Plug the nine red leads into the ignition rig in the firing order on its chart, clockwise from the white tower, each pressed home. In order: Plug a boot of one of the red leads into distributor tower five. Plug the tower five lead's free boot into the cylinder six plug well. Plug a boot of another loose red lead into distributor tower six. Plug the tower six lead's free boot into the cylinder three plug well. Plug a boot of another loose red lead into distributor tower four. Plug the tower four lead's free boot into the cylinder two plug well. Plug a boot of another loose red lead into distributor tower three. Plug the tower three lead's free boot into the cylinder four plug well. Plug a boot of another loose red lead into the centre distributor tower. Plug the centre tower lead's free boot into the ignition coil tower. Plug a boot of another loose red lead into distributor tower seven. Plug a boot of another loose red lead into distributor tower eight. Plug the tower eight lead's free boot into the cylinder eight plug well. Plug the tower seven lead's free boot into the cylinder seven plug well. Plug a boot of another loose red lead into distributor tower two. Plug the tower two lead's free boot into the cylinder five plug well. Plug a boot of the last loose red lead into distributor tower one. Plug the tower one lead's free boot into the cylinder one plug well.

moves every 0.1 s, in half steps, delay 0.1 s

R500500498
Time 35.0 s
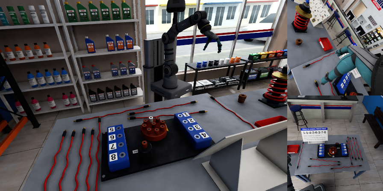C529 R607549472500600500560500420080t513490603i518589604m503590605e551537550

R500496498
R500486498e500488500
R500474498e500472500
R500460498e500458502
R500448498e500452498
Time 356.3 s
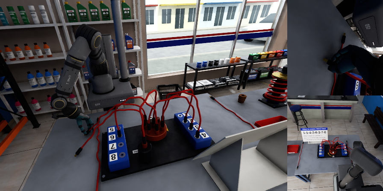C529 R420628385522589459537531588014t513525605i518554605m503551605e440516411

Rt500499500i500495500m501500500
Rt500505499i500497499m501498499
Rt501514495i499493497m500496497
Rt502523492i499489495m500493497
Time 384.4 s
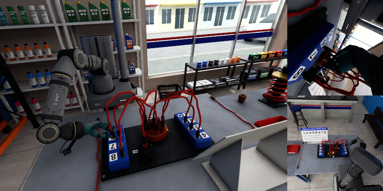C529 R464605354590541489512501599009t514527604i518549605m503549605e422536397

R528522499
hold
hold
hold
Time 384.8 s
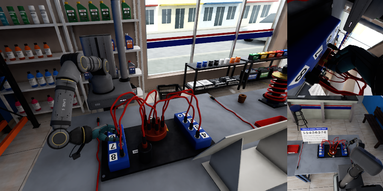C529 R469608354591541490511500599009t514527604i518549605m504549605e425540395

hold
hold
hold
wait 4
R498506500501500508500
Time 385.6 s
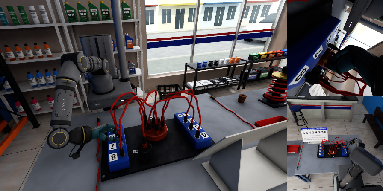C529 R469608354591541490511500599009t514527604i518549605m504549605e425540395

R496514500500500514500
R496518500500500514500
R498518502
R498512502500500504500
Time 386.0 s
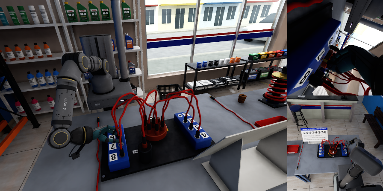C529 R469611354588547490511501599009t514527604i518549605m504549605e426540395

hold
hold
hold
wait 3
R502500502
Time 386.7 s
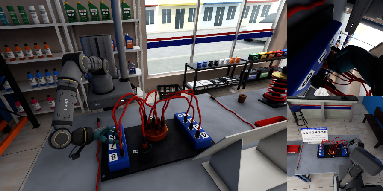C529 R468612354587548490511501599009t514527604i518548605m504549605e426540395

hold
hold
hold
R500502500t502523491i499487495m500490495
R502506500504500500500t502525489i499486493m500489494
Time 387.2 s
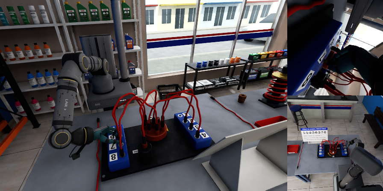C529 R469612354587548490511501599009t513526604i518548605m504549605e426540395

R502510498512500499500t502526489
R500512496520500498500
R501514494525500497500i498487494
R501516494526500497500
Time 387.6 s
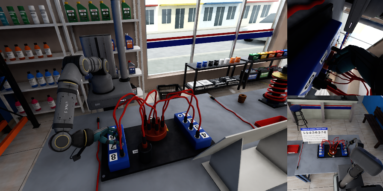C529 R469613354588548493511495599009t512526604i519547604m503549605e426544394

R502516496521500496500t505527488
R504518496512500497500
R504520496
R502522496
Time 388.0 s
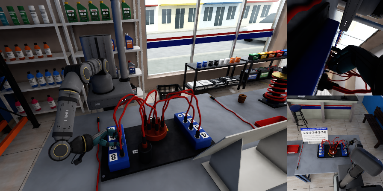C529 R469615353589546499510482598009t509527604i517547604m503550605e426552392

R500520496t507525489i500486494m501489496
R498516498
R500512502496500504500
R500508504492500503500i497487494m502487494
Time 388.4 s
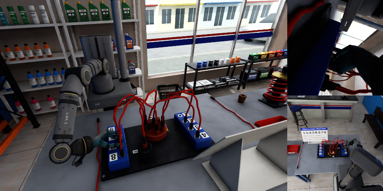C529 R468617353589546500510481598008t508529603i520547604m502552606e426554392

R502508504485500504500
R504506502486500502500
R504504502488500503500
hold
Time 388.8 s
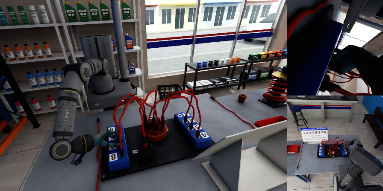C529 R468617354588547497510488599008t507528603i518546604m504551606e426550392

hold
hold
R504502500490500501500
R504500502482500502500t507520492i499491496m500491496e495468510
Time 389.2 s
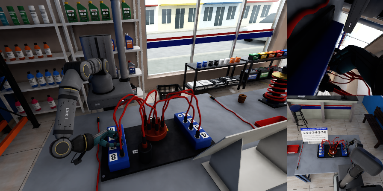C529 R468617354588547495510491599008t508528603i517546604m504550606e426548393

R504498502482500502500t502507498i500497499m500497499
R504498502t499500500i500501500m500501500
R504494500t499500500m500502500
R504490500498500500500t504505500i500502501m499498499
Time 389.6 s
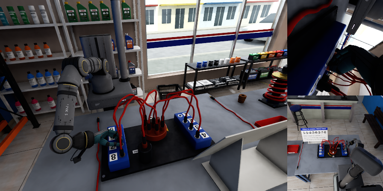C529 R468617354587548491510500599011t509525604i517548604m504550606e425544394

R502488500t505514497i500497499m499495498
R502492500500500500500t504523492i499489496m500492497
R502498498508500499500t502529488i499484493m500490496
R502504498516500498500i499484493
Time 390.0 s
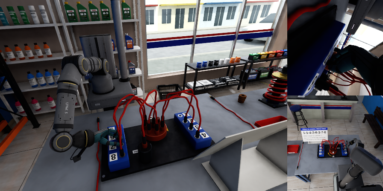C529 R469615354587548491510501599010t513526605i517549604m504550605e426542394

R503508494523500496500
R503510494525500497500m501490495
R503510494
R502510496
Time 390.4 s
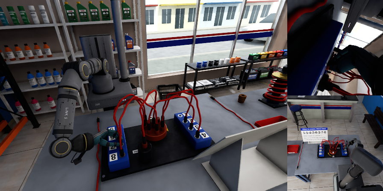C529 R468616354588547497510488599009t509528604i515548604m503551606e426549392

R500510498
R500510500
R500508502498500502500
R502508504494500501500
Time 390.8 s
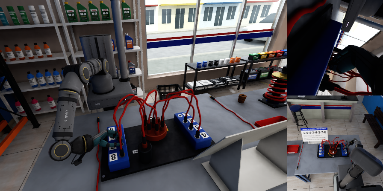C529 R468616354588547498510485598009t508528604i515549604m503551606e425551392

R502506502490500503500
R504506502488500503500
hold
R504506500496500502500
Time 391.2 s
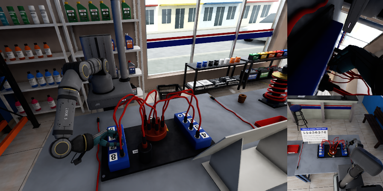C529 R468616354588547495510491599009t508528604i515548604m503551606e425548393

hold
hold
R504502502492500501500
R504498504484500502500t503520492i502487494m500491496
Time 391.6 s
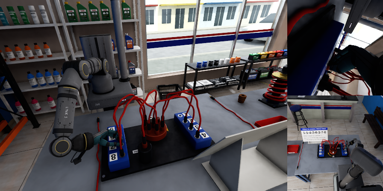C529 R468616354588547494510493599009t509528604i515549604m503551606e426547393

R504498504484500502500t501507498i501496499m500497499
Rt499500500i499501500m500501500
Rt498500499i498502500m500503500
Rt498500499i499503500m500503500
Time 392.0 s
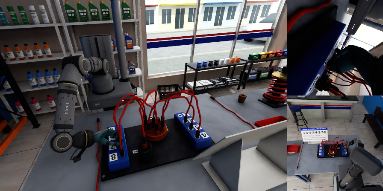C529 R468616354587547490511501599011t510525605i516549604m503550605e426543394

Rt499500499i499503500m500504500
Rt500496499i500506500m500506500
R500500500t502493500i501508501m500509500
Rt503494500i502506501m500509500
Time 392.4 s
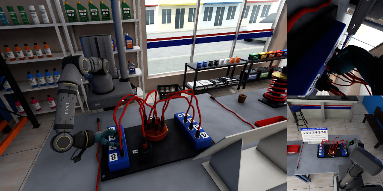C529 R469616354587547490510501599017t509523604i514553604m503553605e426543394

Rt503497501i502504501m501509500
R498498504i502502500
R481486506t501501500m501507500
R461470508
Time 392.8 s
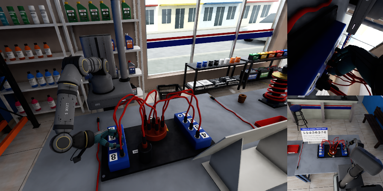C529 R469616354588547491510501599029t512518604i517559605m504559605e426543394

R443452508m500504501
R439442507m500499500
R443442506m499496500
R455450505m499495500
